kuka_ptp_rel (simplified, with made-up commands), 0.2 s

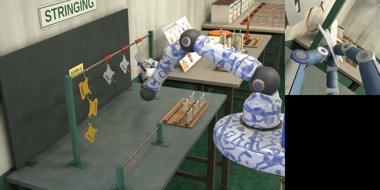R joints 14 64 10 85 -124 93 -123, 648 -299 225, 31 -93 20, -95 -30 5, 0, tips 0 -7 146, 8 5 146, -6 3 146. Torso joints 511. Base. Camera -138 1449 855, 40 -83 -38, -90 -42 -4

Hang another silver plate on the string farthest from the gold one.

PTP_REL {A1 -0.07, A2 0.36, A3 -0.08, A4 -0.38, A5 0.01, A6 -0.05, A7 0.01}
GRIP(0.1)
